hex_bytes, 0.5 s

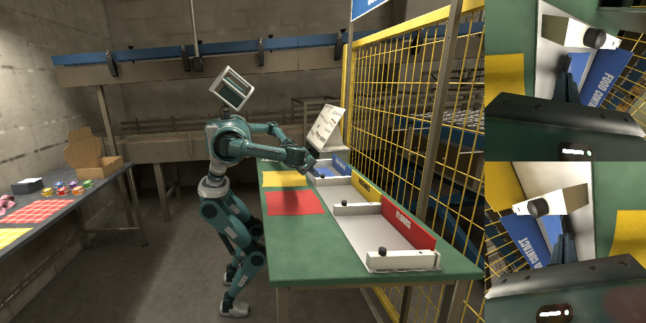R 391 528 1298, 70 72 -3, -72 70 2, 2. L 395 528 1472, 70 72 0, 72 -70 -2, 2. Base. Camera 559, -2 30 95, 100 7 0

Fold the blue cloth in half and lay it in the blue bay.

80084580380F7FD803FFF7FE7B78067E57EE7F3FFF800800800
